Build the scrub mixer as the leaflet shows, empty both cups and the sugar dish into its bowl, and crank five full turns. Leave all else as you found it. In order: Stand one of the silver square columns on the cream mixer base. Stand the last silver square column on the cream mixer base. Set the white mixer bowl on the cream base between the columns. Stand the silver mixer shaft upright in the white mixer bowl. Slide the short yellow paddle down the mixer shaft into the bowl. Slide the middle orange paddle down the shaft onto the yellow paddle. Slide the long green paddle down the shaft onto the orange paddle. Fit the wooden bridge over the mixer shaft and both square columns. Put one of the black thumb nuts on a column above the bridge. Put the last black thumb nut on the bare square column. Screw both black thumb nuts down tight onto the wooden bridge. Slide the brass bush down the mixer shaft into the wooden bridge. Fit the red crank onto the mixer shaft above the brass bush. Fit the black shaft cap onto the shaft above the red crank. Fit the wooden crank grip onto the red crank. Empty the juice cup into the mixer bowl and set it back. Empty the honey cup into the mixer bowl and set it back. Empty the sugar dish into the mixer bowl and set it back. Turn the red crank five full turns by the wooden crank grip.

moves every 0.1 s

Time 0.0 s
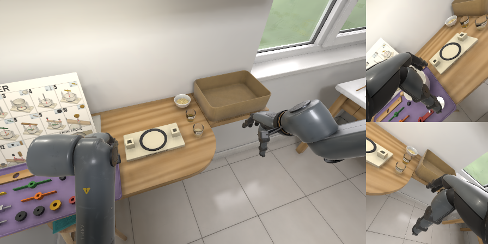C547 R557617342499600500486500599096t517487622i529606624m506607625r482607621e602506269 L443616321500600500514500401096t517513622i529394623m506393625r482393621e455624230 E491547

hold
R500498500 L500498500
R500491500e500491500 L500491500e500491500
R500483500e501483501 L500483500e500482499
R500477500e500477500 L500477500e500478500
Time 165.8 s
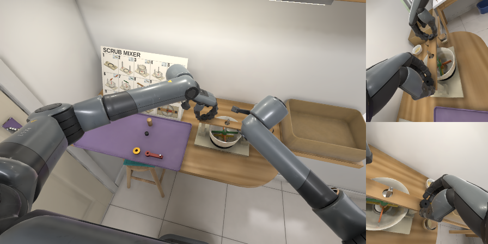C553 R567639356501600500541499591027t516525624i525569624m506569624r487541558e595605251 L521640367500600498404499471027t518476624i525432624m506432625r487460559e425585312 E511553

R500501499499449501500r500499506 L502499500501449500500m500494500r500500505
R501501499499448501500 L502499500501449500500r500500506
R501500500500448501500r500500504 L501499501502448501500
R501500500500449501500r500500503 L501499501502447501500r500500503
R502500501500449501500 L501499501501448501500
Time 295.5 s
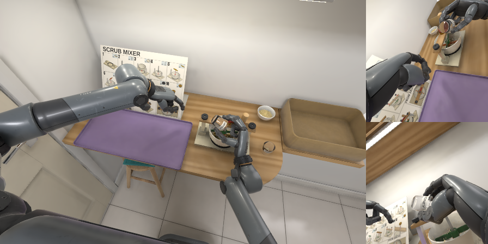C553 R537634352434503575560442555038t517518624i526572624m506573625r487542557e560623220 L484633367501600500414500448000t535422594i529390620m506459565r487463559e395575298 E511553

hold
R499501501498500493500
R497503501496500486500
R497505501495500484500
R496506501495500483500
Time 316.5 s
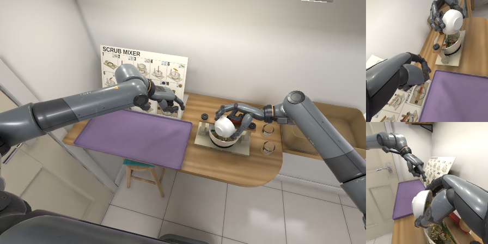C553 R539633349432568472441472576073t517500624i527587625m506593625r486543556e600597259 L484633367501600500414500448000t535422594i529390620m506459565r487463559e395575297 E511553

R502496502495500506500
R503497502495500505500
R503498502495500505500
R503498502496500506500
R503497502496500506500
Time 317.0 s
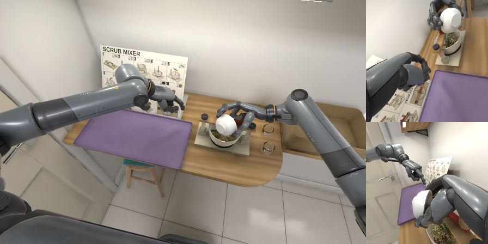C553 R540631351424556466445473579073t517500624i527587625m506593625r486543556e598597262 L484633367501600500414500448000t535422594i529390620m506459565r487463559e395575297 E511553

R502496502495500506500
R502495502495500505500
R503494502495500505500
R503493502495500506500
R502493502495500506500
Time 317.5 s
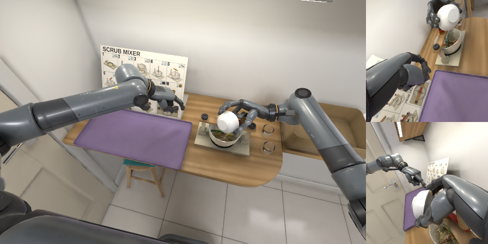C553 R541627352419544461447474581073t517500624i527587625m506593625r486543556e596597265 L484633367501600500414500448000t535422594i529390620m506459565r487463559e395575298 E511553

R502493502496500505500
R502493502496500505500
R503494502495500506500
R503494502495500506500
R502494502495500506500
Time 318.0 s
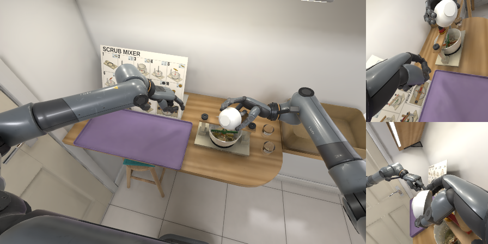C553 R543624353415531458450476583073t517500624i527587625m506593625r486543556e594596268 L484633367501600500414500448000t535422594i529390620m506459565r487463559e395575298 E511553

R502493502495500506500
R502494501495500505500
R502494501496500505500
hold
R501499500499500501500
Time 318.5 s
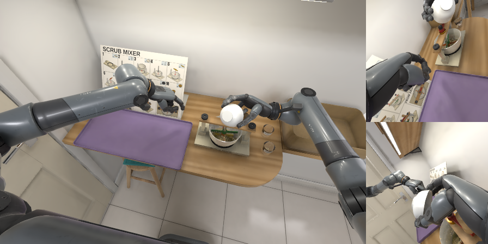C553 R543620353413520456452478585073t517501624i527587625m506593625r486543556e592596269 L484633367501600500414500448000t535422594i529390620m506459565r487463559e395575298 E511553

R500500500
hold
hold
hold
hold
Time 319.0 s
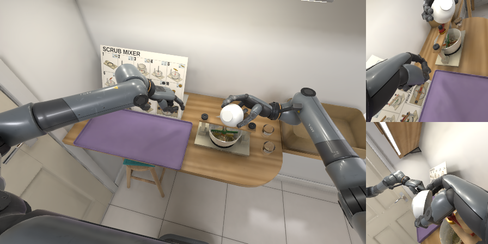C553 R543620353413520456452478585073t517501624i527587625m506593625r486543556e592596269 L484633367501600500414500448000t535422594i529390620m506459565r487463559e395575297 E511553

hold
hold
hold
hold
hold
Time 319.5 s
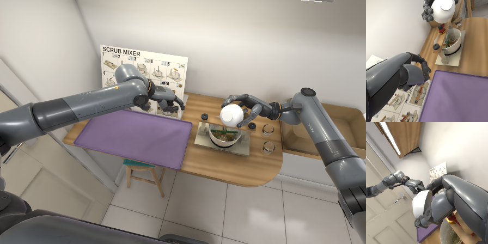C553 R543620353413520456452478585073t517501624i527587625m506593625r486543556e592596269 L484633367501600500414500448000t535422594i529390620m506459565r487463559e395575297 E511553

hold
hold
hold
R498505498505500494500
R495511496510500488500e509499492
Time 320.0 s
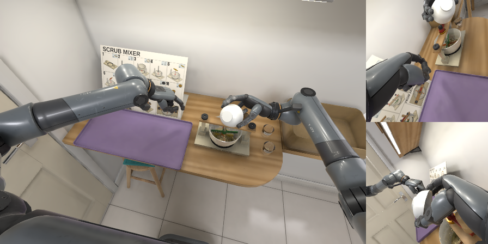C553 R543621353413521456452478585073t517501624i527587625m506593625r486543556e593596269 L484633367501600500414500448000t535422594i529390620m506459565r487463559e395575297 E511553

R494514494511500486500e510499490
R494514494511500487500e509500489
R494513494512500487500
R494512495512500487500
R494509495511500486500
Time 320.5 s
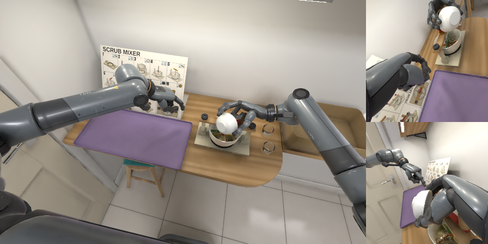C553 R540629351422551464446473580073t517501624i527587625m506593625r486543556e598597263 L484633367501600500414500448000t535422594i529390620m506459565r487463559e395575298 E511553

R494506494511500486500
R494505494511500487500
R494506494511500487500
R493507494511500487500
R494508494512500486500
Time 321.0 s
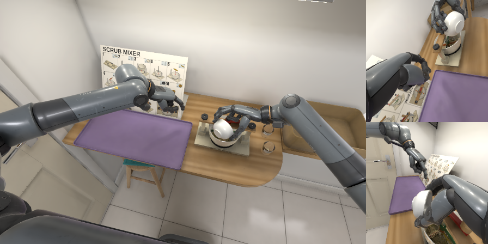C553 R537634349439576478439472574073t517500624i527587625m506593625r486543556e603596257 L484633367501600500414500448000t535422594i529390620m506459565r487463559e395575298 E511553

R494509494512500486500
R493509494511500487500
R494510494511500487500
R494508494511500487500
R494505495512500487500
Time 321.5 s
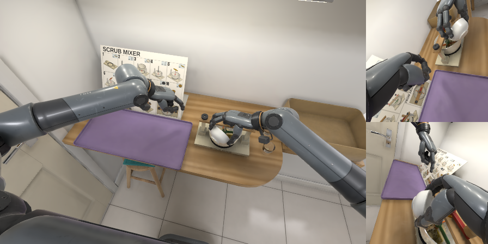C553 R535641346463593498431474568073t517500624i527587625m506593625r486543556e607595251 L484633367501600500414500448000t535422594i529390620m506459565r487463559e395575298 E511553

R494502495512500487500
R494501495511500486500
R494501495511500486500
R494501495512500487500
R495500496512500487500
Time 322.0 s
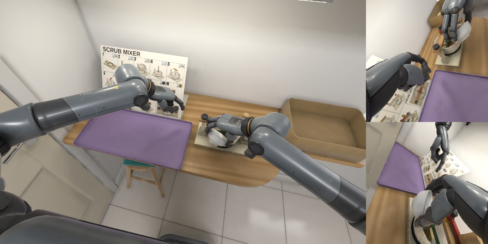C553 R532642344488598518425479563073t517500624i527587625m506592625r486543556e606597247 L484633367501600500414500448000t535422594i529390620m506459565r487463559e395575297 E511553

R496500496512500486500
R496500496511500486500
R496501497511500486500
R497499498511500487500
R500490499507500492500
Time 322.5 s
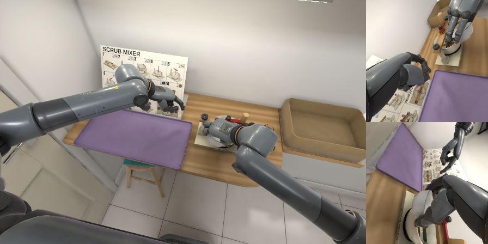C553 R531642343512592538421486559073t517500624i527587625m506592625r486543556e601604242 L484633367501600500414500448000t535422594i529390620m506459565r487463559e395575298 E511553

R505478503503500497500
R513467509502500498500
R519460515502500497500
R525461518503500496500
R529465521503500496500
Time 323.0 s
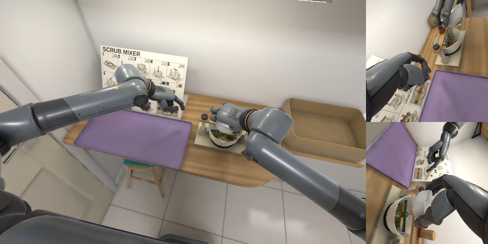C553 R539625349518588543420488559073t517500624i527587625m506592625r486543556e607596247 L484633367501600500414500448000t535422594i529390620m506459565r487463559e395575297 E511553

R532470523504500496500
R536477526505500495500
R538491527505500495500
R539504528505500495500
R539514528505500494500t500511501i500493500
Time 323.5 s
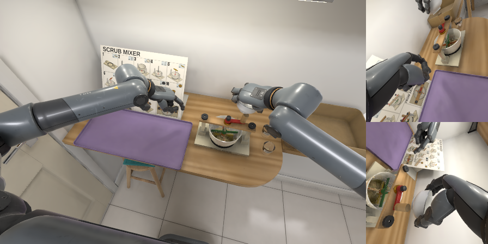C553 R559616363526583550419490558073t517500624i527587625m506592625r486543556e613587250 L484633367501600500414500448000t535422594i529390620m506459565r487463559e395575298 E511553

R538520527505500495500
R535527524504500495500
R531533521504500495500
R528536520504500496500
R528537520504500496500
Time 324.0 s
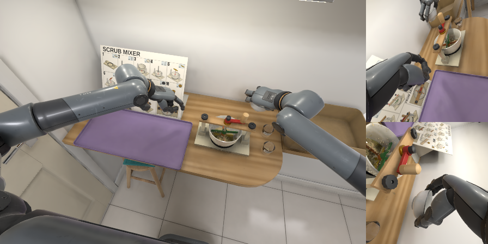C553 R576630375532577556418493557073t517500624i527587625m506592625r486543556e611588253 L484633367501600500414500448000t535422594i529390620m506459565r487463559e395575297 E511553

R528537520504500496500
R527537520504499496500
R527537520503499496500
R527537520503500496500
R526538519504500496500
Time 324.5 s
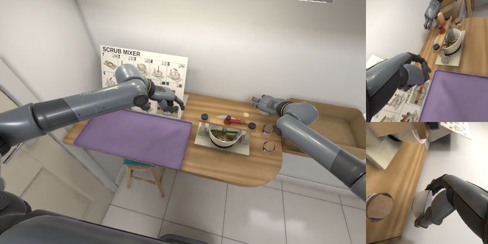C553 R594652388538570561417496556073t517500624i527587625m506592625r486543556e604590263 L484633367501600500414500448000t535422594i529390620m506459565r487463559e395575297 E511553

R522536516503500496500
R515526510502500497500
R506517504
R501509500
Rt499510500i500493500
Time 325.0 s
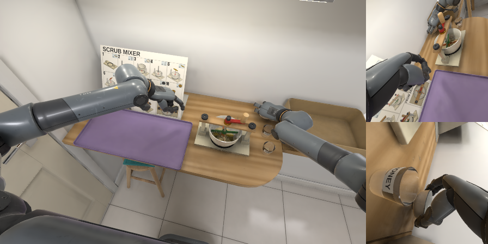C553 R601664393540566563417497556073t517500624i527587625m506592625r486543556e598588273 L484633367501600500414500448000t535422594i529390620m506459565r487463559e395575297 E511553

hold
R499500500
hold
hold
hold
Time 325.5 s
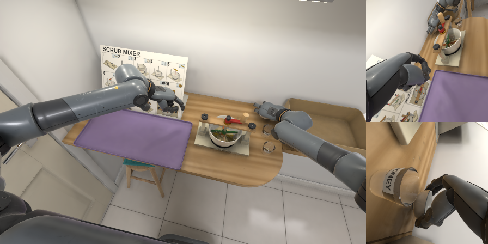C553 R601664393540566563417497556072t516500624i527587625m506592625r486543556e598588273 L484633367501600500414500448000t535422594i529390620m506459565r487463559e395575297 E511553

hold
Rt501511501i500494500
hold
hold
hold
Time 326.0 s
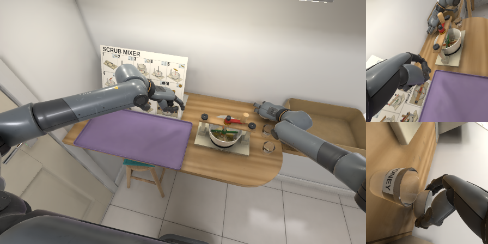C553 R601664393540566563417497556072t516501624i527587625m506592625r486543556e598588273 L484633367501600500414500448000t535422594i529390620m506459565r487463559e395575297 E511553

hold
hold
R500501500
R500502500
R500503500
